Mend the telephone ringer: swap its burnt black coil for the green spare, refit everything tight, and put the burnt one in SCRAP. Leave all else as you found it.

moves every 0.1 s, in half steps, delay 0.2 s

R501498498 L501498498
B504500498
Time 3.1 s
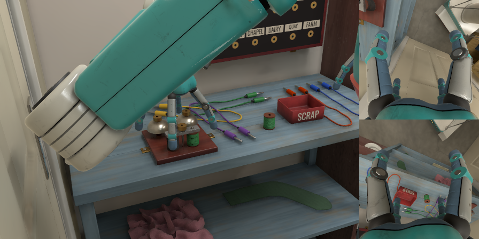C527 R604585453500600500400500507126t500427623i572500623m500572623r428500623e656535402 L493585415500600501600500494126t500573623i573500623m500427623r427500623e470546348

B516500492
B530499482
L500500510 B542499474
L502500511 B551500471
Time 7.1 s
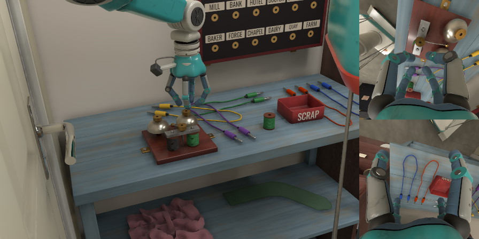C527 R627585493500600500402500522126t500427623i572500623m500572623r428500623e671535435 L500597466500600500404500528031t500525622i519500622m500481622r481500622e462512413

L488508492500598500500t500504503i510500504m500490504r491500504
L488508492501598498500
L488508492501594498500t500504502
L488510492500578500500r496500501
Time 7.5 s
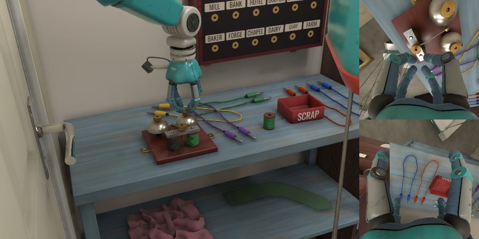C527 R627585493500600500402500522126t500427623i572500623m500572623r428500623e671535435 L498600465500600500448500585026t500522622i518500621m500482621r482500621e462508414

L487508494500558500500
L493504495500532500500
hold
L501498498500502500500
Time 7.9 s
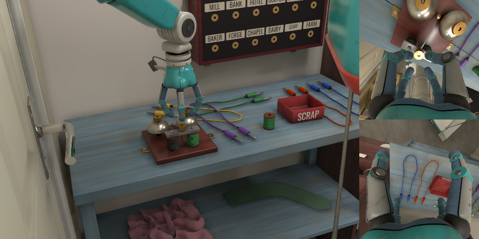C527 R627585493500600500402500522126t500427623i572500623m500572623r428500623e671535435 L495602463500600500498500600034t500524623i524500623m500476623r476500623e462506415

hold
hold
hold
hold
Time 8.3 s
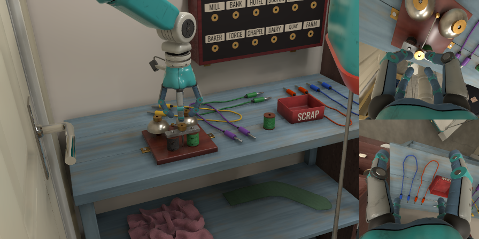C527 R627585493500600500402500522126t500427623i572500623m500572623r428500623e671535435 L495602463500600500500500600035t500524623i524500623m500476623r476500623e462506415

hold
L499496497
hold
hold
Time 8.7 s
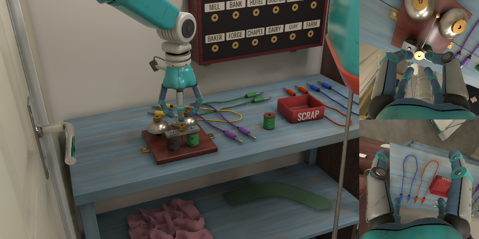C527 R627585493500600500402500522126t500427623i572500623m500572623r428500623e671535435 L495602463500600500500500600035t500524623i524500623m500476623r476500623e462506415

hold
L500506500500514500500
L500514500500530500500
L500518500500534500500
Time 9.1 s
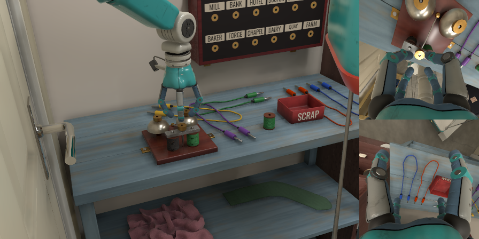C527 R627585493500600500402500522126t500427623i572500623m500572623r428500623e671535435 L495602463500600500502500600035t500524623i524500623m500476623r476500623e462506415

L500518500500534500500
L500518500501536498500
L500516500501536498500
L499514497500534500500e503516499
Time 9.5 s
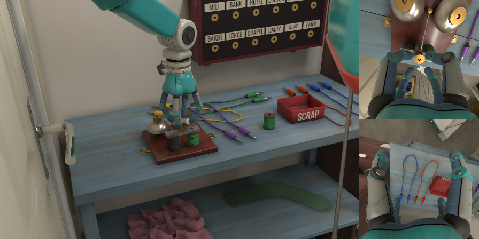C527 R627585493500600500402500522126t500427623i572500623m500572623r428500623e671535435 L495607464500600500527500596035t500524623i524500623m500476623r476500623e463509416

L501510498500532500500t500496500i495500500m500505500r505500500e503514499
L501506498500520500500t500495500i494500500m500506500
L498504499t500495500r505500500
Lt500495500i494500500m500506500r506500500
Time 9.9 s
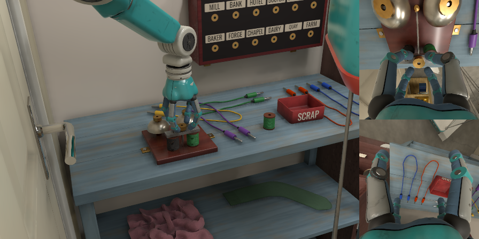C527 R627585493500600500402500522126t500427623i572500623m500572623r428500623e671535435 L495610463500600500550500586031t500522623i523500624m500477624r477500623e463512416

Lt500495500i494500500m500506500r506500500
Lt500495500i494500500m500506500r506500500
Lt500495497i492500496m500509496r508500496
Lt500484490i476500484m500525484r524500484
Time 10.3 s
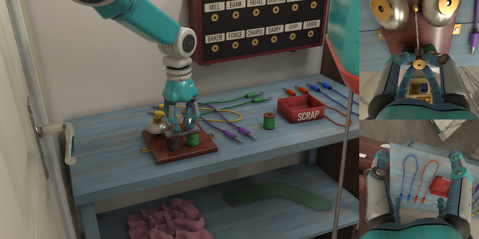C527 R627585493500600500402500522126t500427623i572500623m500572623r428500623e671535435 L495610463500600500551500586021t500517624i517500624m500483624r482500624e463512416

Lt500474481i464500470m500536470r536500470
L500496500500492500500t500471479i462500466m500538466r538500466
L500496500500452500500t500473480i463500468m500537467r537500468
L500494500500412500500m500537468r537500469
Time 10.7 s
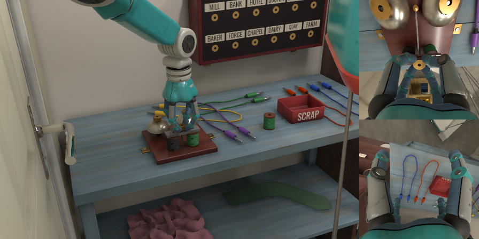C527 R627585493500600500402500522126t500427623i572500623m500572623r428500623e671535435 L495611463500600500550500586016t500515622i515500622m500485623r485500622e463512416

L501494498502394501500t500474481
L500494500501390503500
L500494500499390502500e501520484
L500494500500390500500
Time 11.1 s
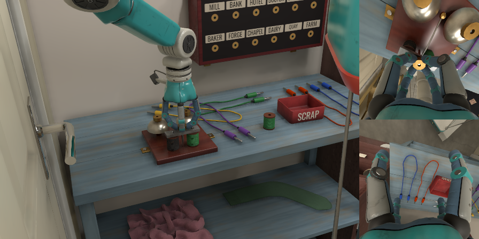C527 R627585493500600500402500522126t500427623i572500623m500572623r428500623e671535435 L495611463500600500487500599016t500515622i514500622m500485622r485500622e463514414

L500494500502390501500
L500494500501390503500
L500494500499390502500e505528479
L500494500500390500500
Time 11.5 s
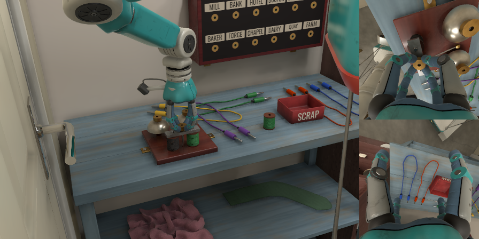C527 R627585493500600500402500522126t500427623i572500623m500572623r428500623e671535435 L495611463500600500418500557016t500515622i515500622m500485622r485500622e464519410

L500494500502390501500
L500496500500392500500
L500496500500392500500
L500494500499390502500
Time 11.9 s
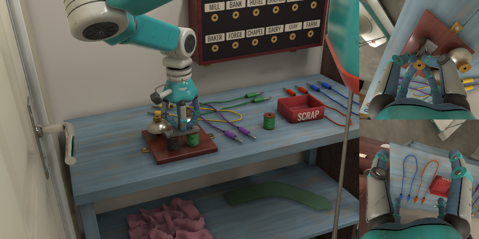C527 R627585493500600500402500522126t500427623i572500623m500572623r428500623e671535435 L495611463500600500401500487016t500515622i515500622m500485622r485500622e465525406

L500494500499390502500e518540478
L500496500499390502500
L500496500500390500500
L500494500502390501500
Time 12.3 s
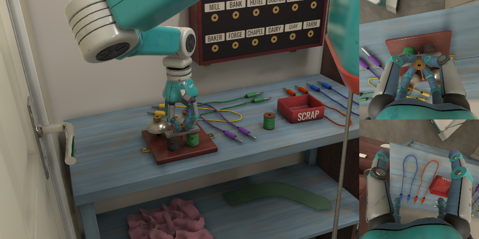C527 R627585493500600500402500522126t500427623i572500623m500572623r428500623e671535435 L495611463500600500452500413016t500515622i515500622m500485622r485500622e468532401

L502494501499390502500
L502496501499390502500
L502496501500390500500
L502494501500392500500
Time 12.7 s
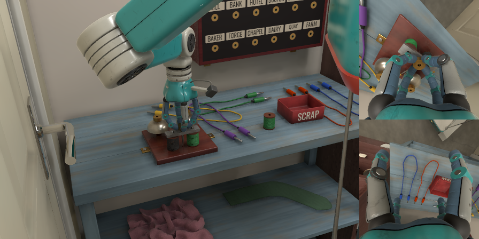C527 R627585493500600500402500522126t500427623i572500623m500572623r428500623e671535435 L495611463500600499533500406016t500515622i514500622m500486622r485500622e473541396

L502496501500390500500
L502496501502390501500
L502494501502390501500
L502494501500392500500
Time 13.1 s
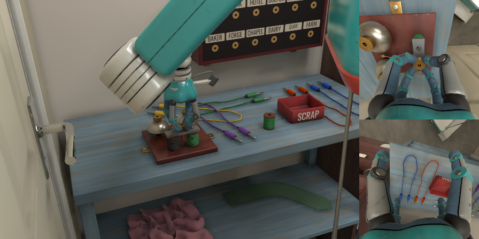C527 R627585493500600500402500522126t500427623i572500623m500572623r428500623e671535435 L495611463500600500592500461016t500515622i514500622m500486622r485500622e481551393

L502496501500392500500
L502496501500396500500t500479487i470500479m500530478r530500479
L502494501500422500500t500493496i488500494m500512494r511500494
L503496502500454500500t500501500i501500500m500499500r499500500
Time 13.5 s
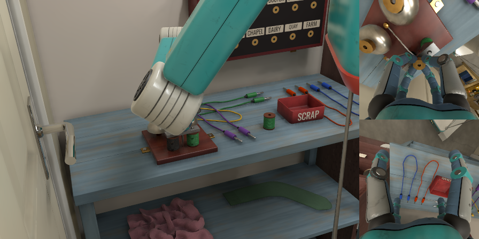C527 R627585493500600500402500522126t500427623i572500623m500572623r428500623e671535435 L495611463500600500591500542016t500515622i514500622m500485622r485500622e492560391

L503496502500480500500t500502500i502500500m500498500r498500500
Lt500503500i503500500m500498500r498500500
Lt500503499i502500499m500498499r498500499
hold
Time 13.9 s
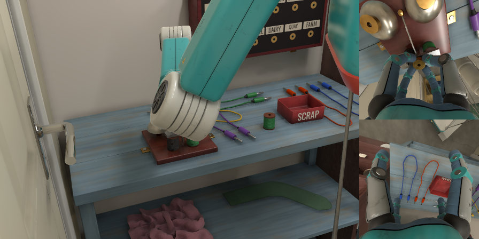C527 R627585493500600500402500522126t500427623i572500623m500572623r428500623e671535435 L495610463500600500573500568022t500517622i517500623m500482623r482500623e499565391

Lt500501500
Li501500500r499500500
L498496499500524500500
L498496499500568500500t500499500
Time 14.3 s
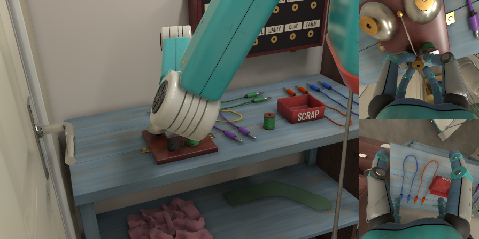C527 R627585493500600500402500522126t500427623i572500623m500572623r428500623e671535435 L495610464500600500574500568026t500520622i518500622m500480623r481500622e499565391

L499496497500598500500i502500500m500499500
L499498497500604500500t500501501i502500501r499500501
L499498497501606498500i502500501r498500501
L499498497501606498500e445454506
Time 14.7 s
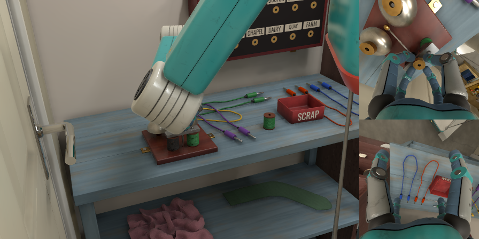C527 R627585493500600500402500522126t500427623i572500623m500572623r428500623e671535435 L495610464500600500598501520026t500519622i519500622m500480622r480500622e492560391

L499498497500606500500t500501500i501500500m500499500
L499496497500606500500t500501500i501500500
L500496500501606498500t500502500r499500500
L500498500499606497500
